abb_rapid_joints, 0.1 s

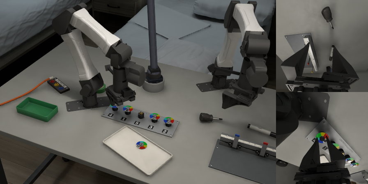R joints 43 -24 142 63 90 25, 132 -209 43, 0 -1 -100, -30 95 -1, 25. L joints 17 15 83 81 89 50, 351 172 139, 1 -1 -100, -54 84 -2, 75. Camera 1203 -438 861, -78 24 -57, 27 96 3
T_ROB_R: MoveAbsJ [42.8,-24.5,141.6,63.3,90.1,25.2], vmax, fine, tool0;
T_ROB_R: g_MoveTo 25.4;
T_ROB_L: MoveAbsJ [17.3,15.3,83.0,80.8,89.4,50.1], vmax, fine, tool0;
T_ROB_L: g_MoveTo 75.0;

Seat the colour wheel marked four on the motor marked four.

T_ROB_R: MoveAbsJ [42.8,-24.5,141.6,63.3,90.2,25.2], vmax, fine, tool0;
T_ROB_R: g_MoveTo 29.7;
